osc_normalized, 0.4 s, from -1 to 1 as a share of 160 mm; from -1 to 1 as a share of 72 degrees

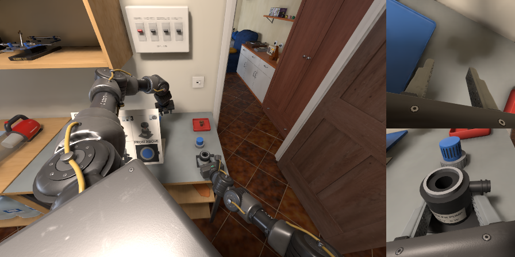R 475 342 23, 41 83 -37, 89 -45 0, 57. L 521 742 104, 26 40 -88, 88 -48 4, 50. Base. Head 46 42. Camera 109 60 666, 52 53 -67, 71 -70 0

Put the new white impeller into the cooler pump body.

[0.000, 0.000, 0.000, 0.000, 0.000, 0.000, 0.14, -0.331, 0.257, -0.015, -0.020, 0.019, 0.232, 0.10, 0.000, 0.000, 0.000, 0.000, 0.000]
